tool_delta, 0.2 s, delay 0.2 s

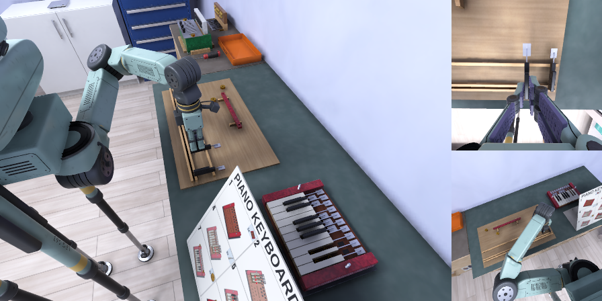R -118 540 539, 1 100 0, 29 0 -96, 8. Base. Camera 641, -3 73 68, 100 4 0

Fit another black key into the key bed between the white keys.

R578541477500500500492 B500500500
